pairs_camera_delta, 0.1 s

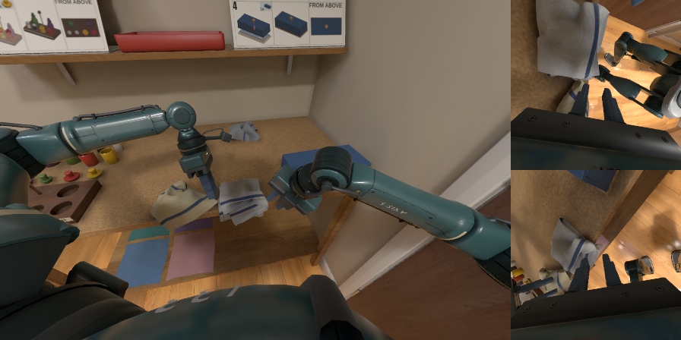R 56 86 469, -36 42 83, 75 66 -1, 25. L -121 60 477, 25 89 38, 11 36 -92, 25. Base. Head 19 41. Camera 477, 0 -75 -66

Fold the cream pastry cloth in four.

R: position x=+4 y=-12 z=-15 rotation rx=+0.5 ry=+0.4 rz=-4.3 | L: position x=-10 y=-12 z=-9 rotation rx=+3.0 ry=-0.7 rz=+0.0 | base forward=+0 left=+0 turn_left=+0.0
